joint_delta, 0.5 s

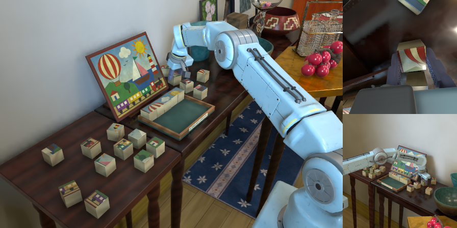R joints 32 69 1 40 -10 67 -37, 723 -371 37, 28 -1 -96, -27 -96 -8, 38. Torso joints 540. Base. Camera 104 513 595, 47 -68 -57, -82 -58 1

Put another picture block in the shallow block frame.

R498471495495489541491490 B500500500
